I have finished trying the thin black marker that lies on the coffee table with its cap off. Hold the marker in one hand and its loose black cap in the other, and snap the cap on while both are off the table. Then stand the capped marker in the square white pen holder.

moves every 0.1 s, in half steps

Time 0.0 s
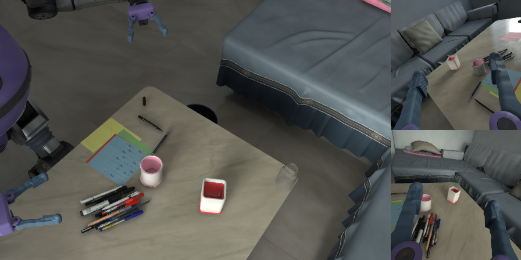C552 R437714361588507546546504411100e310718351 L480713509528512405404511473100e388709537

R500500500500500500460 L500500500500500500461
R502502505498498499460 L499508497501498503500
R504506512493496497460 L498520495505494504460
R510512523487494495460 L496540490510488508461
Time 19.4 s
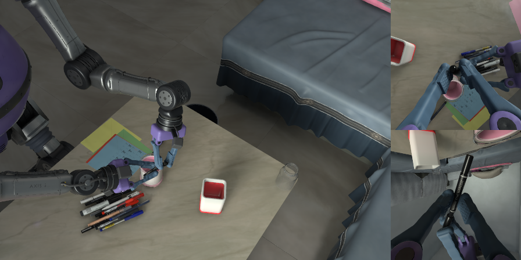C552 R492752406584533543468465588009e377700359 L499740402493591460416473453013e437711465

L497502507
L497502507
R501500498 L498498506
L498500506498498499500
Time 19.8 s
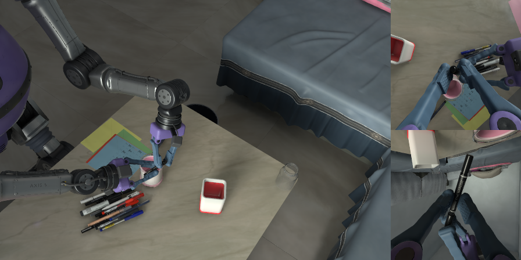C552 R492751407584533544468465588009e378700359 L498740404493591460416473453013e436712466

L497504501
L499508497
L499508497
hold
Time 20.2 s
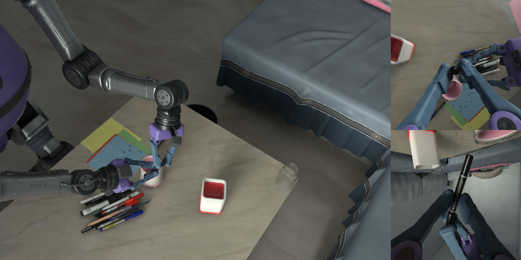C552 R492752406584533543468465588009e378700359 L498741403493591459416472453013e435712466

R499498502500500500500 L498504499
L500502500
hold
hold
L497506501
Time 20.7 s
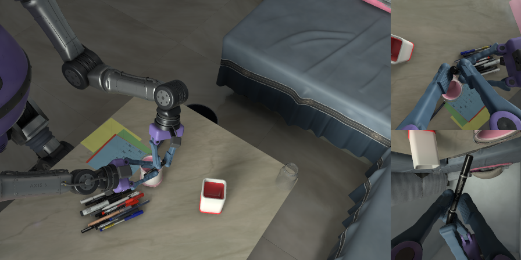C552 R492752406584533543468465588009e378700358 L497741404493591459416472453013e435712466

L493512501
L492516503
L490520503
L488524504
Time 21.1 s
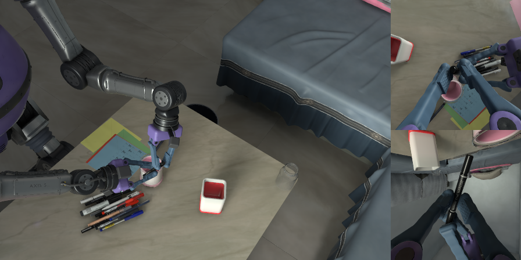C552 R492753407583534543468465588009e377700359 L497743404494591458416473453013e434713466

L485526505
L484530507
L484532507
hold
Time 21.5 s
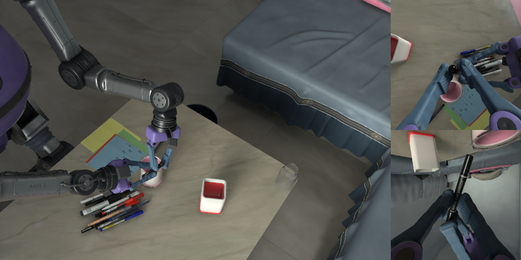C552 R491754407583534543469465588009e377700358 L495745404495590457416473453014e432714467

hold
hold
L495510502
L497502501
L502496501
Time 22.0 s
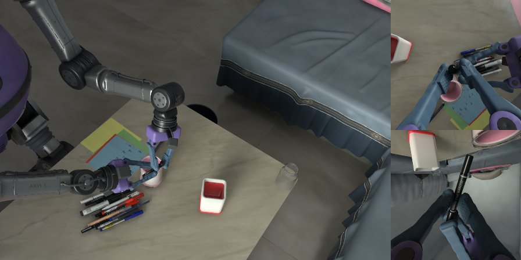C552 R492753407583534543468465588009e377700358 L496744404494591458416473453013e432714467

L505492498
L505492498
L503492497
L503494499
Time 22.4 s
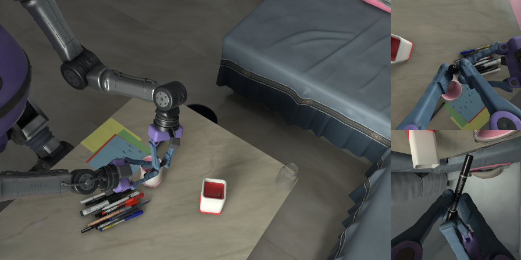C552 R493751407584533543468465588009e378700358 L497743404493591459416472453013e434713466

hold
hold
L498502499
L497506501500500500511
L497506501
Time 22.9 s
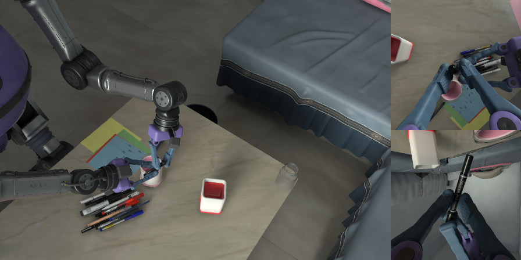C552 R492752406584533543468465588009e378700358 L497743404493591459416472453013e434713466

hold
hold
L500498500
L506490496
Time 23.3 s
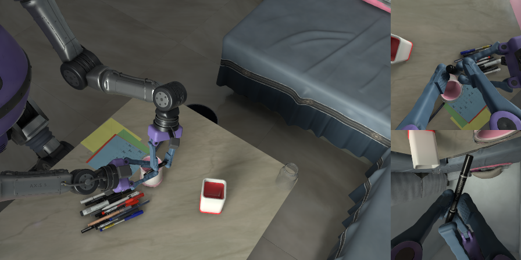C552 R492752407584533543468465588009e378700358 L497743404493591459416472453024e434713466

L514478491
L520474488
L517476490500500500497
L511484494500500500497
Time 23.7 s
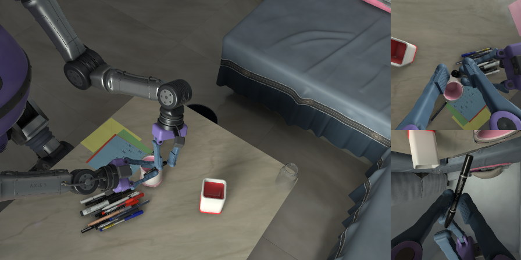C552 R492752407584533543468465588009e378700358 L500738402493591459416472453024e438710463

hold
hold
L500500500500500500479
hold
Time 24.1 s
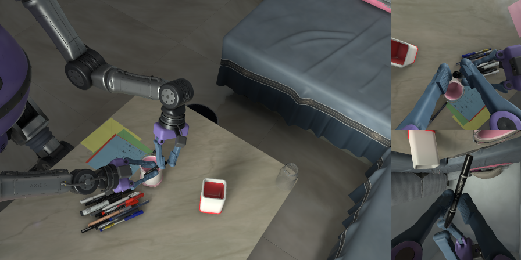C552 R492752407584533543468465588009e378700358 L500737401493591459416472453010e438710463

hold
hold
L499502502
L495508502
L492514503
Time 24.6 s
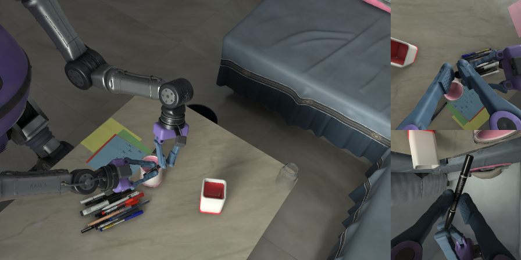C552 R492752407584533543468465588009e378700358 L500737401493591459416472453007e438710463

L490518503
L490520504
L488524504
L487528506
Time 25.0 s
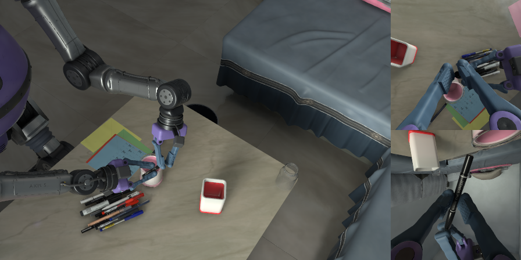C552 R491753407583534543468465588009e377700359 L500739402494591458416473453007e436711464

L484530507e490510515
L484532507
L482536508
L482538508
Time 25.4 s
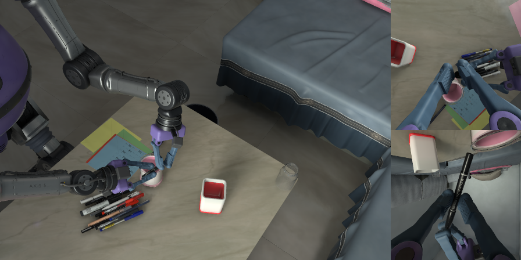C552 R491754407583535543469465588010e377700359 L499741402494590457416472453007e436712465

hold
L485526505
hold
hold
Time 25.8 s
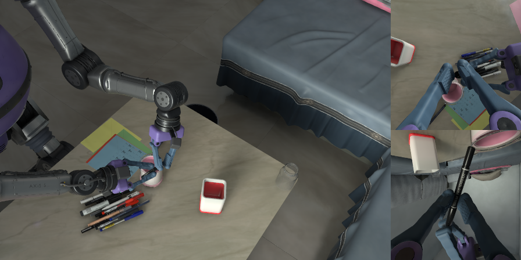C552 R491754407583535543469465588008e377700359 L498742402494590457416473453007e435712466

L495514502
L500504500
L504494500
L505490498502502501519
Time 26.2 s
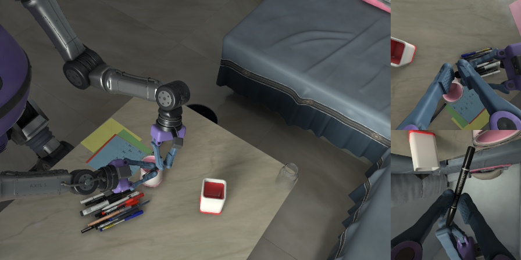C552 R492753407584534543468465588008e378700359 L499740402493591458416472453007e436711465

L505494498
hold
hold
L498500499
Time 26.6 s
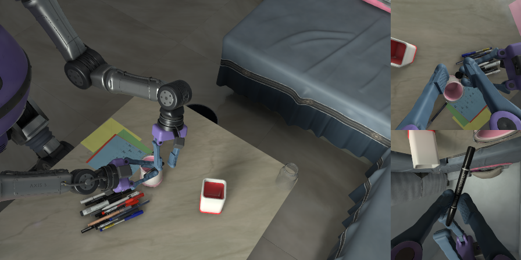C552 R492751407584533543468465588008e378699358 L500739402493591459416473453026e437710464

L492508503495496502500
L488516508492494503500
L487516510490494503500
L490514509492496503500
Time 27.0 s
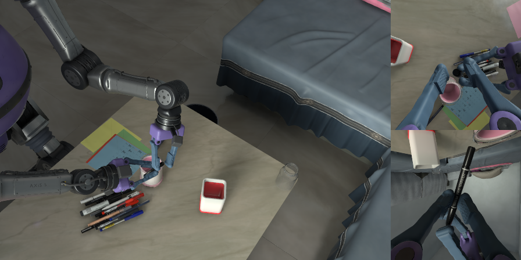C552 R492752407584533543468465588008e378700358 L497742403493589454418469452026e434713466

L493508506
L497504503498498499500
L500500500
L500500500500500500474
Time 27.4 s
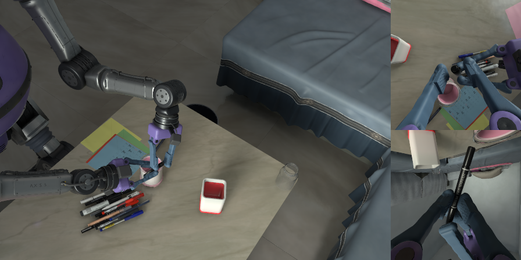C552 R492752407584533543468465588008e378700358 L497743404493588452419467452026e432714467

hold
hold
L502498501
hold
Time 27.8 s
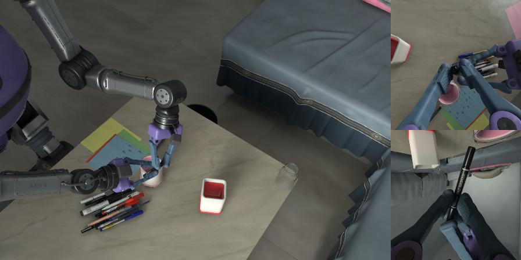C552 R492752407584533543468465588008e378699358 L497743404493588452419467452013e432714467

L503498499
L503496499
L503494499
L505492498
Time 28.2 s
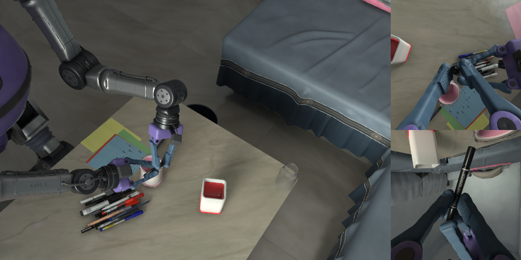C552 R493751406584533543468465588008e378699358 L497743404493588453419467452013e432714467

hold
hold
hold
R497504501500500500520
hold
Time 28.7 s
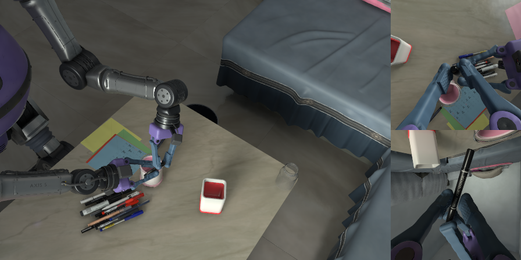C552 R493752406584533543468465588020e378699358 L497742403493588452419467452013e433714466

hold
hold
R496498499500500500505 L501502503
R493496495 L509502506
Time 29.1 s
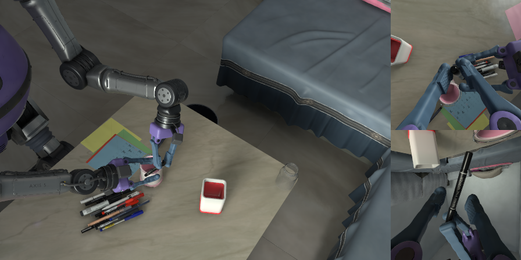C552 R492751406584533543468465588033e377700358 L498742404493588452419467452013e433714466

R484494491500500500503 L520500508
R475490486 L532498511499498497500
R464486481 L541496510496496490500
R458480477 L548490510492492482500
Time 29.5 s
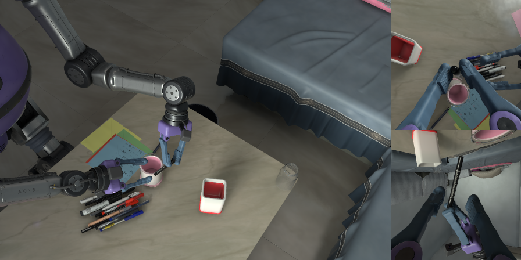C552 R486749403584533543469465588036e372701351 L505741406498587450418470451013e436712467

R452480474500500500504 L552486510489488474500
R452480474 L553486508486486471500
R461484480 L552488506487486469500
R474488485 L552492506487486469500
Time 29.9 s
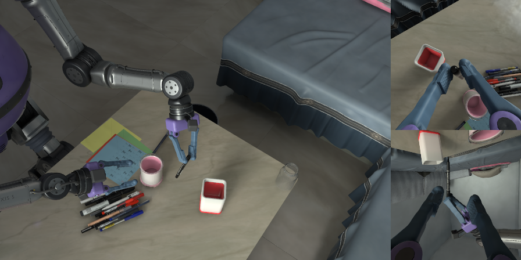C552 R476745398584533543469465588040e363700340 L517738407522579443418483445013e434714470

R484492491 L552498506485486468500
L552504506485484468500e481512514
L552508506486484471500
L549510507488486471500
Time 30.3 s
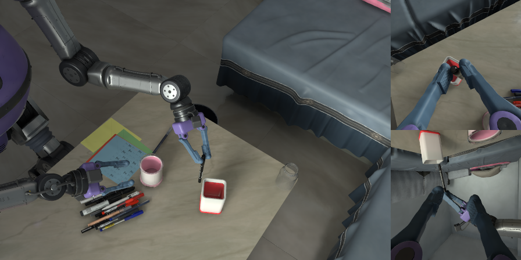C552 R475744397584533543469465588040e361700338 L529739409545565439422494437013e431716472

L539510505489488474500
L527508502492492482500
L516506502496496490500
hold
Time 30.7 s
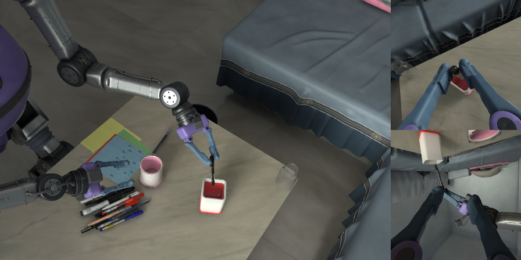C552 R475744397584533543469465588040e361700338 L534741409555556438425500434013e429717472

hold
hold
L500514500
L500530500501500503500
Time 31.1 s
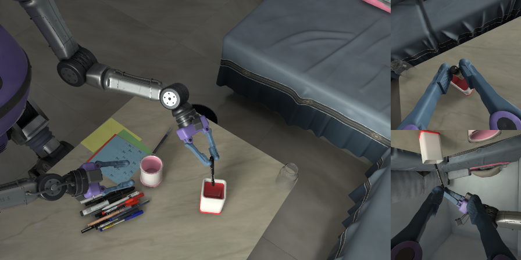C552 R475744397584533543469465588040e362700338 L534743409555556438425500434013e429717472

L501552503
L503568503504500501500
L504578501503500503500
L504576501503500503500
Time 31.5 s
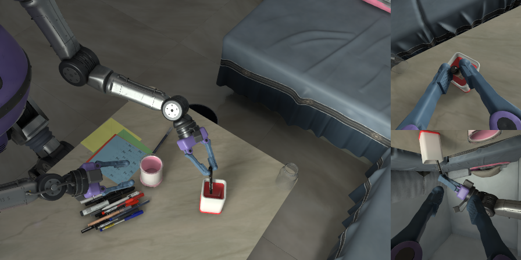C552 R475744397584533543469465588040e362700338 L535758409553558439425500434013e431716472

L502562501504500501500
L500546500504500501500
L500530500
L500516500
